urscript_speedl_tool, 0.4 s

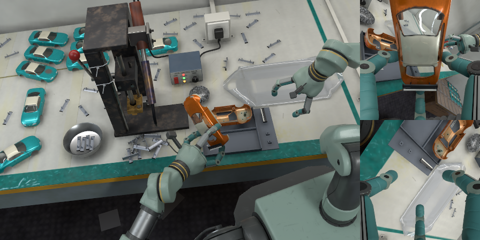R 234 1042 862, -38 91 17, -20 -26 94, 86, tips 0 -51 147, 44 26 147, -44 25 147. L -15 1033 729, 60 19 78, 28 -96 2, 73, tips 0 47 146, 41 -22 146, -35 -20 146. Base. Camera 1192, -9 79 61, 99 11 0

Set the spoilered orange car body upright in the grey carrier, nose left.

speedl(in_tool([0.000, 0.000, 0.000, 0.00, 0.00, 0.00]), a=5) # right
rq_move(99) # right
set_thumb([0.000, 0.000, 0.000]) # right
set_index([0.000, 0.000, 0.000]) # right
set_middle([0.000, 0.000, 0.000]) # right
speedl(in_tool([-0.029, -0.003, 0.074, 0.59, 0.06, -0.72]), a=5) # left
rq_move(150) # left
set_thumb([0.000, 0.000, 0.000]) # left
set_index([0.000, 0.000, 0.000]) # left
set_middle([0.000, 0.000, 0.000]) # left
set_base([0.000, 0.000, 0.000])
